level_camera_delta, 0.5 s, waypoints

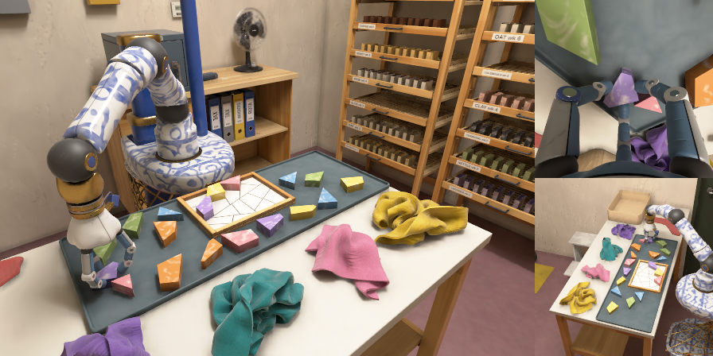R -329 497 520, 0 100 0, 85 0 -52, 36, tips 0 -26 146, 22 13 146, -22 13 145. Base. Camera 531, 0 48 88, 100 1 0

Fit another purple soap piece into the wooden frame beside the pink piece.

R509457515500501500485t500506499i494496497m506497498 B500500500
